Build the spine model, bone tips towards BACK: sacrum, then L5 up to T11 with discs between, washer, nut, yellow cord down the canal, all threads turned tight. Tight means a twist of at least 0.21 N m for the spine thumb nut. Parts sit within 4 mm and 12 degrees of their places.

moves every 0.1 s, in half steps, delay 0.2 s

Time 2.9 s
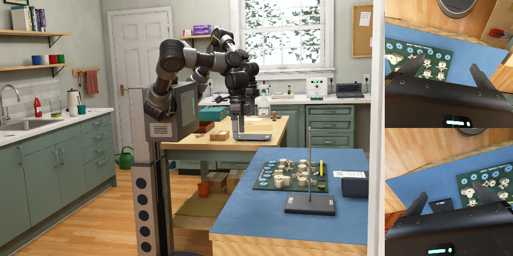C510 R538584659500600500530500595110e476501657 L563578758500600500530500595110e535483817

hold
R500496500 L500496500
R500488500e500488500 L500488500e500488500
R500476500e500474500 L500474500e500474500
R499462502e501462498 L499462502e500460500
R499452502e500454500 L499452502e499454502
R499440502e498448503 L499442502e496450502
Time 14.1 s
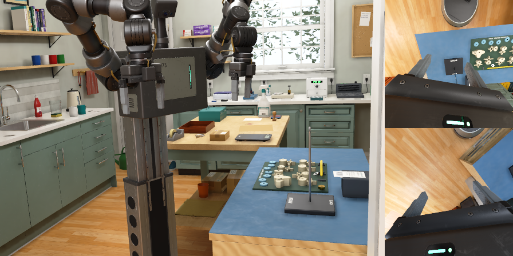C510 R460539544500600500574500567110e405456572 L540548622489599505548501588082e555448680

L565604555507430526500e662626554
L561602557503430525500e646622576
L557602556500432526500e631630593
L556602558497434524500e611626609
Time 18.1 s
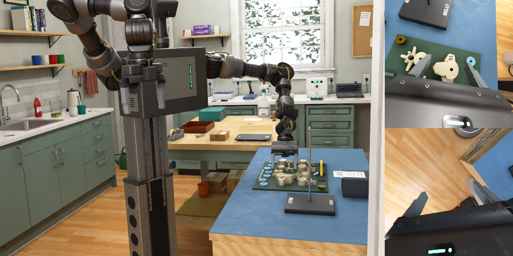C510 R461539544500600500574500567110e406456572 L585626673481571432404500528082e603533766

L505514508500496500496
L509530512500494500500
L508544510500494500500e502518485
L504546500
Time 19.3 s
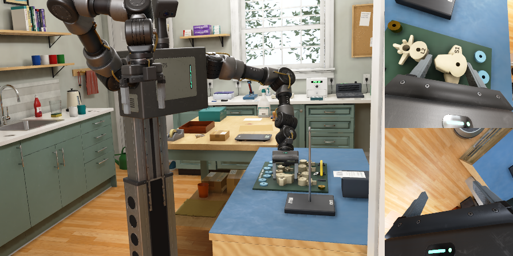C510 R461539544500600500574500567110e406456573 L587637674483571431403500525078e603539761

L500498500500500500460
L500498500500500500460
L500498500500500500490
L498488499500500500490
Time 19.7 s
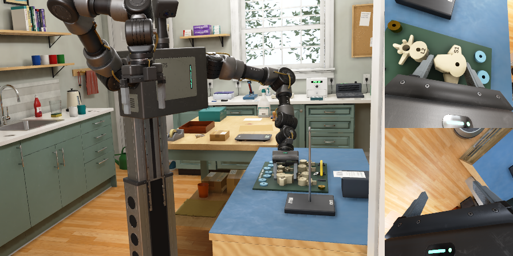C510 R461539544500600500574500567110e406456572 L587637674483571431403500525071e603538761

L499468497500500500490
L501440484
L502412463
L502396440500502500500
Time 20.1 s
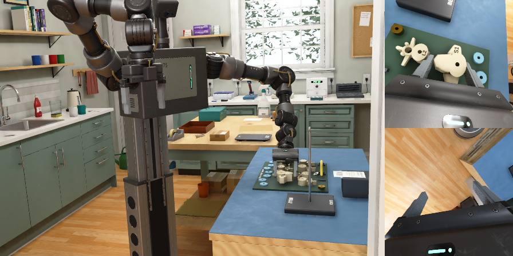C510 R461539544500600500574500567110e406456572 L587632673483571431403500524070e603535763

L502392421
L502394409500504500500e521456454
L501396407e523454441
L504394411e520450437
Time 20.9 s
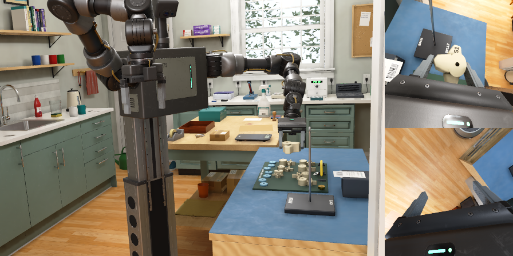C510 R461539544500600500574500567110e406456572 L588591643481571432404500527070e609518747

L502382428500504500500e503432443
L502394428e499436441
L502414426500504500500e496446431
L502444421
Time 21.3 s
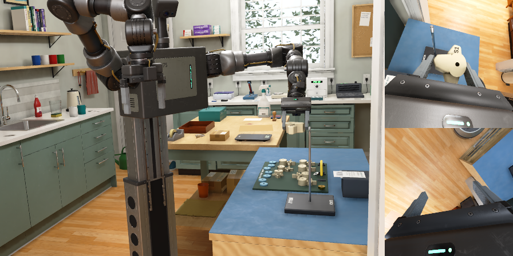C510 R461539544500600500574500567110e406456572 L588569628479571433404500529070e610505736

L502470417
L503492424
L502500436
L501502456
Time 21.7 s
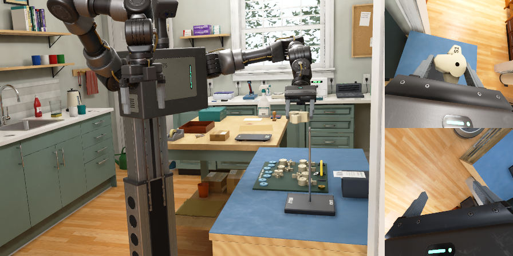C510 R461539544500600500574500567110e406456573 L588562615478571433405500531070e609501725

L501502479
hold
L501498503
hold
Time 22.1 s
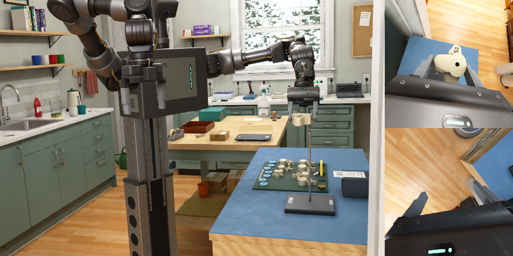C510 R461539544500600500574500567110e406456573 L588562607479571433405500531070e608501716

hold
hold
L520500503
L541500506
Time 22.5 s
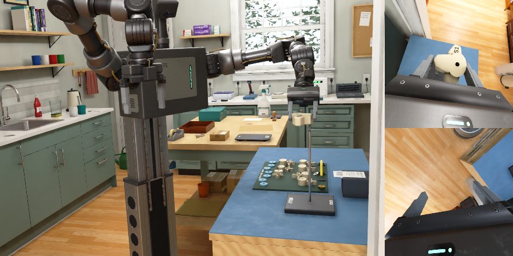C510 R461539544500600500574500567110e406456573 L588562607479571433405500530070e608501716

L557500510
L555502510
L538508507
L518514502
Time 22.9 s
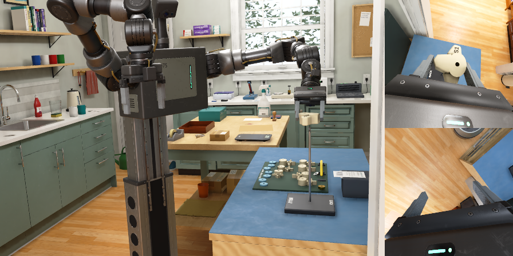C510 R461539544500600500574500567110e406456573 L597562608479571433405500531070e608502717

L503510499498498499500
hold
hold
hold
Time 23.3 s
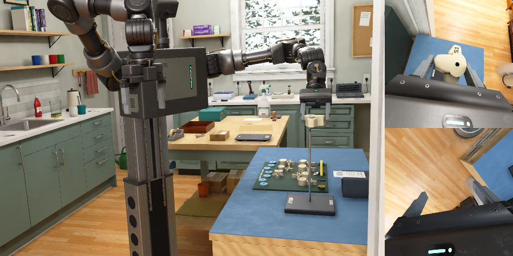C510 R461539544500600500574500567110e406456573 L600564609479571432405501530070e608503718

hold
L502502501
L500508500
L500510500
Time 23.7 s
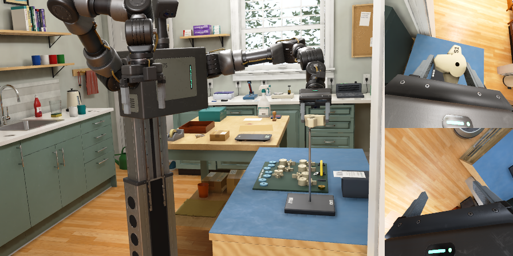C510 R461539544500600500574500567110e406456573 L600564609479571432404501530070e608503718

L498512499
L500510500
L499516502502500501500
L500500500502500501500
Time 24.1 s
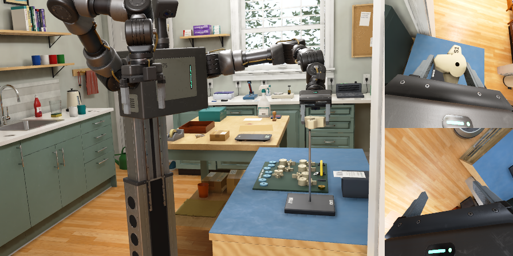C510 R460538544500600500574500567110e406456573 L600566609479570432404501530070e609504718

hold
hold
hold
hold
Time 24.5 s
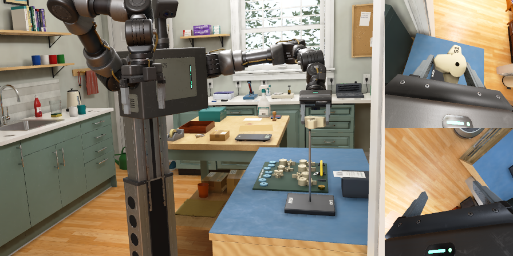C510 R461539544500600500574500567110e406456573 L600566609479570432405500530070e609504718

hold
L499498502
L499494502
L499494502
L499500502
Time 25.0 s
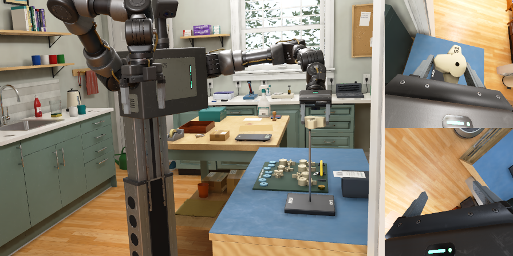C510 R461539544500600500574500567110e406456573 L600566609479571432404500530070e609504718

L499508502
L499510502
L500512500
L502512501
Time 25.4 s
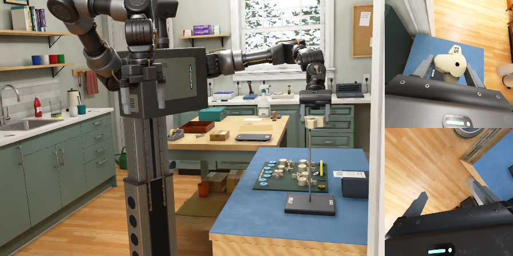C510 R461539544500600500574500567110e406456573 L599566609479570432405500530070e609505718

L502512501
L501510503
L501512503
L502512501
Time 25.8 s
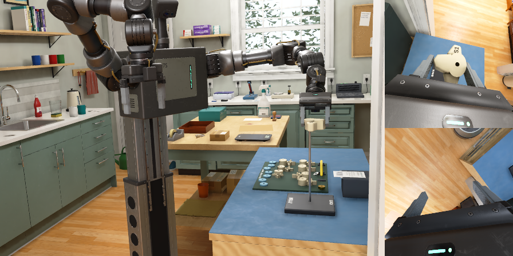C510 R461539544500600500574500567110e406456573 L599568609479570432404500530070e609506718

L502510501
hold
hold
hold
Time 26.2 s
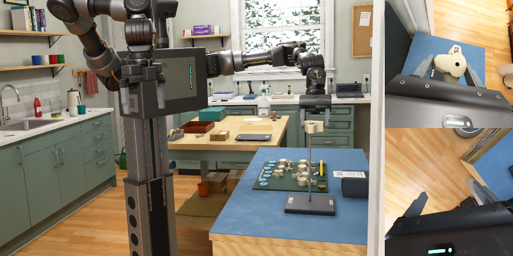C510 R460539544500600500574500567110e406456573 L599570609479570432404500530070e609507718

hold
L500502500
L500500500
L500498500
L500500500
L500502500
L499506502
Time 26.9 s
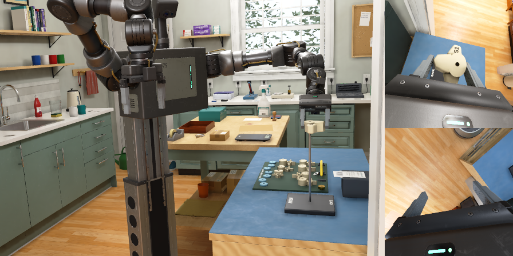C510 R461539544500600500574500567110e406456573 L599570609479570432404500530070e609507717

hold
hold
L500504500
L500502500
hold
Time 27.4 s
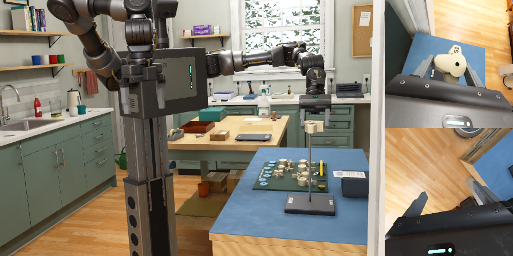C510 R461539544500600500574500567110e406456573 L599570609479570432404500529070e609507718

L498498499501498498500
L498500499
L498502499
L500504500
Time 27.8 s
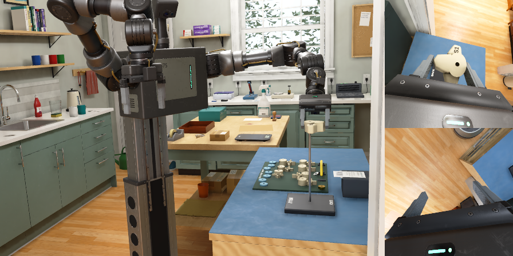C510 R461539544500600500574500567110e406456573 L599570609480571432404500529070e609506717

hold
hold
hold
L499522502
L500550500
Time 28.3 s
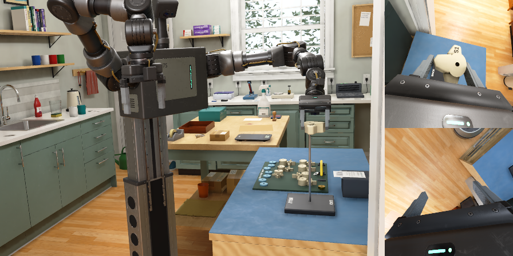C510 R461539544500600500574500567110e406456573 L599570609480571432404500529070e609507717

L500584500
L501604498
L500618500
L502618501e493566484
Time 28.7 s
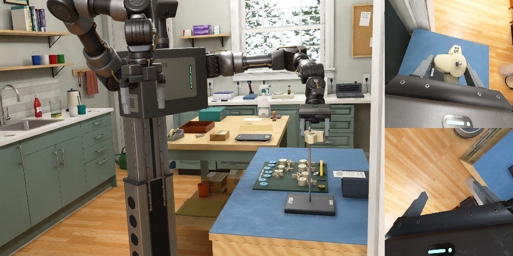C510 R461539544500600500574500567110e406456573 L599584608480571432404500529070e609515715

L502618501e491568476
L500618500e487570475
L502618501500500500500e483574478
L502616501e480574476
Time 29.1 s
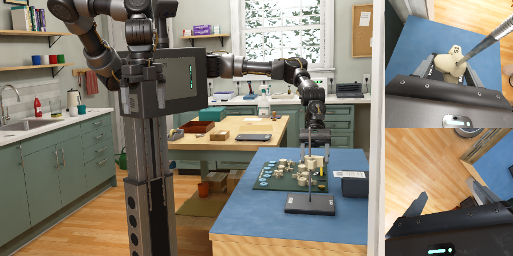C510 R460539544500600500574500567110e406456573 L599607608480571432404500529070e607529711

L502612501e476574474
L502600501e475566475
L502574501
L502546501500500500514
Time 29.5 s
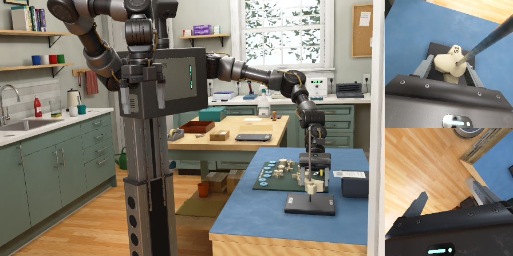C510 R461539544500600500574500567110e406456573 L599629609479571432404500529070e603543706

L502520501
hold
hold
hold
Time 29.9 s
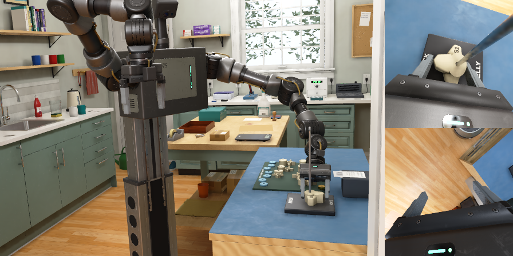C510 R460539544500600500574500567110e406456573 L600635609479571432404500529080e601547705

hold
L503484514
L506468532
L508454566
L503450594500500500500
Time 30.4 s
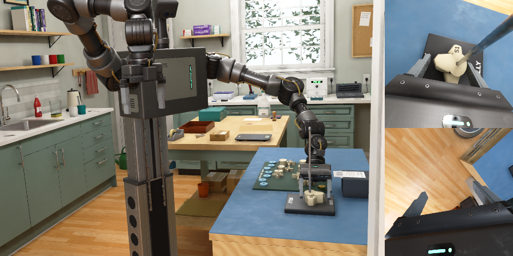C510 R461539544500600500574500567110e406456573 L600633610479571432404500529084e602545708

L493462618500496500500
L479478628
L469494634500496500500
L467498633500496500460
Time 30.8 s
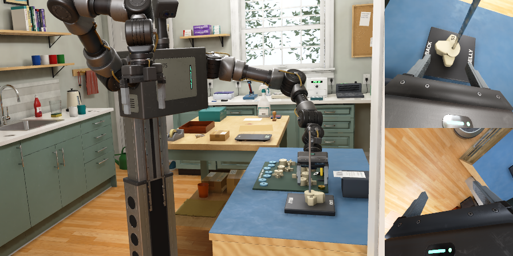C510 R461539544500600500574500567110e406456573 L600625628481571432404500527084e608537729

L467500633499494502500e489482620
L468500631499494502500
L470502632500494500500
L468504631500496500500
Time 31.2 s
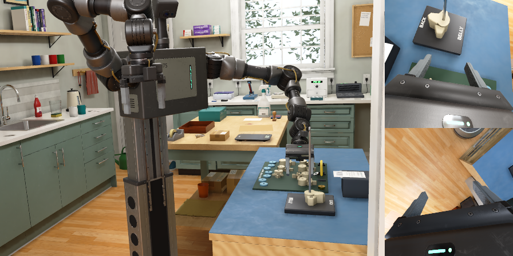C510 R461539544500600500574500567110e406456573 L594625654483571431403500524066e606534753

L468504631500496500500
L468504631501496503500
L470506632501494503500
L468508631500494500500
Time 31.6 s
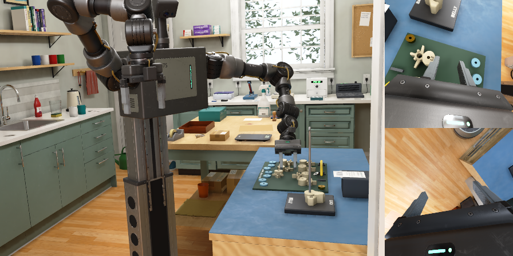C510 R461539544500600500574500567110e406456573 L589625677486571431402501521044e601532770

L467508633500494500500
L467508633500494500500
L470508627
L474508618500496500500
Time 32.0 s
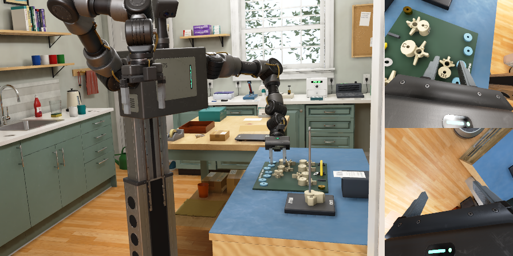C510 R461539544500600500574500567110e406456573 L584627703488571430401500517044e592526789

L480506593500496500500
L485506566
L492504532
hold
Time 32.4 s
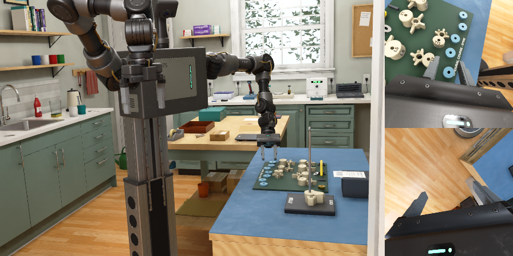C510 R461538544500600500574500567110e406456573 L578628727491571430401500514044e583519799

L500500500
hold
hold
L499516494
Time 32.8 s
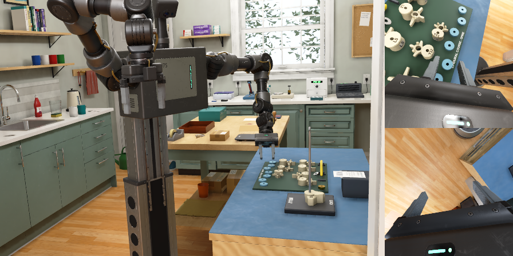C510 R461539544500600500574500567110e406456573 L578628730490571430401500514044e583519800

L497532489
L496544483
L499546483
L500540488
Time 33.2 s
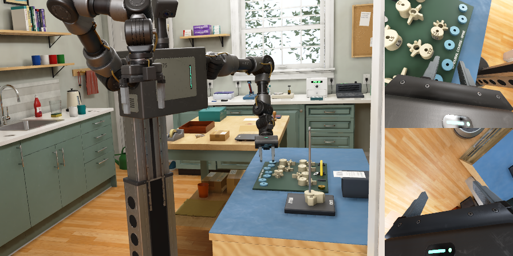C510 R460539544500600500574500567110e406456573 L577633728490571430401500514044e586523796

L499528494
L498514499
hold
hold
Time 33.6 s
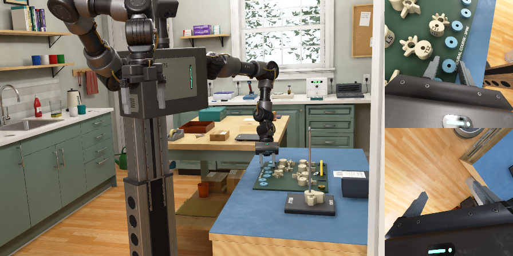C510 R461539544500600500574500567110e406456573 L577639726490571430401500514044e589529791

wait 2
L500500500500500500460
L499498502500500500460
L499498502500500500460
L500500500500500500463
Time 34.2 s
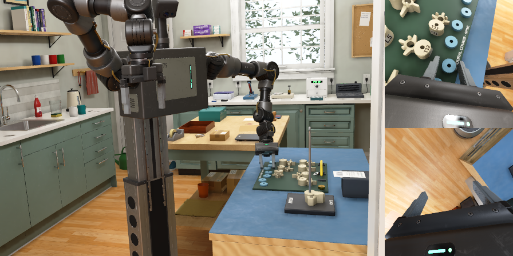C510 R461539544500600500574500567110e406456573 L577639726490571430401500514043e589529791

hold
hold
L501488498
L500466496
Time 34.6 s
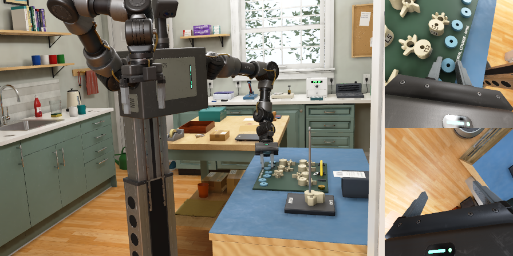C510 R461539544500600500574500567110e406456573 L577639727490571430401500514033e589529791

L507440478500496500500
L514424447500488500500
L525418414500480500500
L530422391500476500500
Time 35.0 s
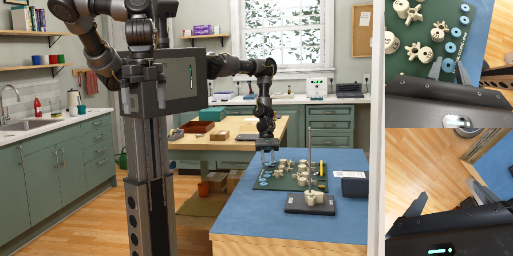C510 R461538544500600500574500567110e406456573 L579630722493571430401500510033e586522796

L534426380499476502500
L537430377499476502500
L537430377498474499500
L534430380498474499500
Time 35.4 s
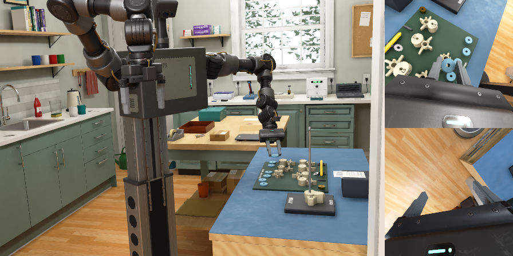C510 R460539544500600500574500567110e406456573 L584617703502571429400500496033e587521796

L534428380500474500500
L533426379500474500500
L529426377500472500500
L525426377500472500500
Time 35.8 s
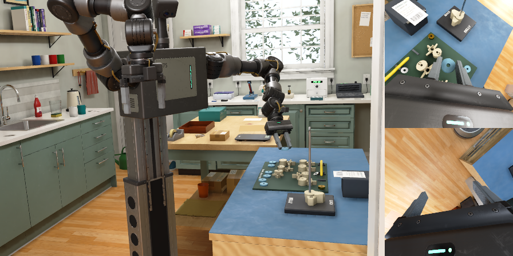C510 R461538544500600500574500567110e406456573 L591601677516571431403500477033e597526781

L522426377502470501500
L518424380502466501500
L516422380503462499500
L513420381501460498500
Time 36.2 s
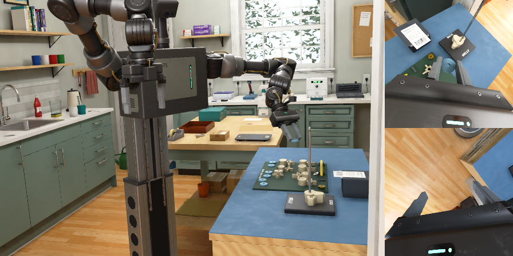C510 R461538544500600500574500567110e406456573 L595587653529571435409499459033e608523751

L508420380501458498500e481378269
L506420381503458499500e447350286
L504428387503462499500e424350319
L505442397503468499500e415382356
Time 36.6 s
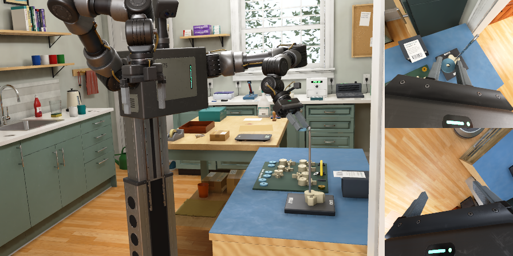C510 R461539544500600500574500567110e406456573 L597571629545570445423499437033e606501709

L503466415500478500500e431428398
L505496439e457474436
L504514467e484504469
L505514489
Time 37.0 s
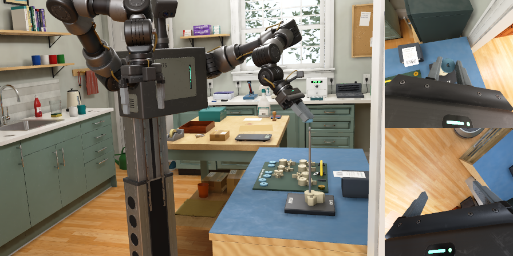C510 R460539544500600500574500567110e406456573 L597563611553570453434500425033e593485687

hold
hold
hold
hold
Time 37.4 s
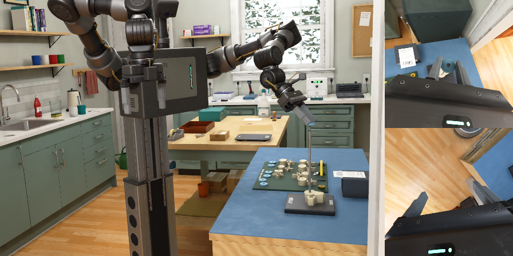C510 R461539544500600500574500567110e406456572 L598565610553570453434500425033e592486686

hold
L502504501
L502508501
L499510502
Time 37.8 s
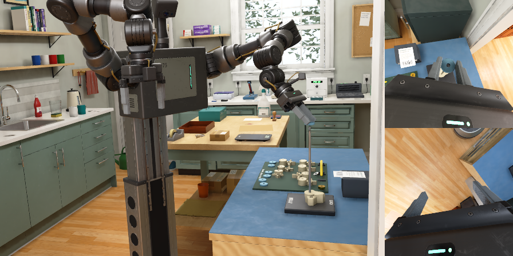C510 R460539544500600500574500567110e406456572 L597565610553570453434500425033e592486686

L499510502
L499512502
L500512500
L500512500
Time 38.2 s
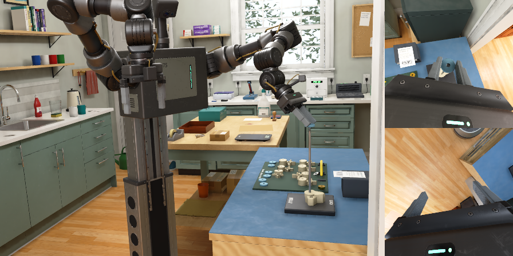C510 R461539544500600500574500567110e406456572 L597567610553570453434500425033e593488685

L500512500
L499512502
L499512502
L499512502
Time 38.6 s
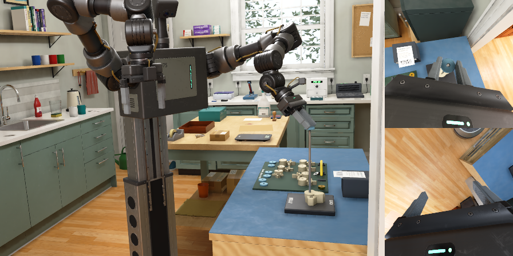C510 R461539544500600500574500567110e406456572 L597570610553570453434500425033e593490684

L500512500
L500510500
hold
L500500500
